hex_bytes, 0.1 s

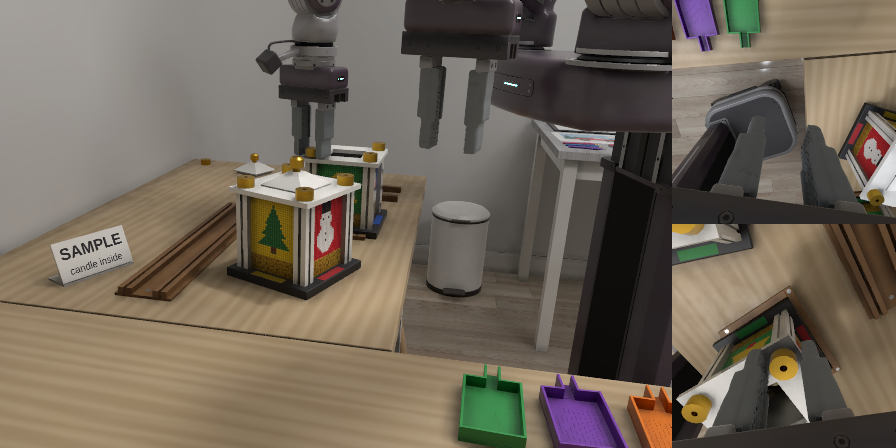R -30 182 911, 0 100 1, -84 0 55, 30. L 112 97 562, 0 100 0, -90 0 44, 32. Base. Camera 314, 1 32 95, 100 -3 0

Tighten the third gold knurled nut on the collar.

8007FA7FE7FA7FE52AA17800800800800800800A95800800800
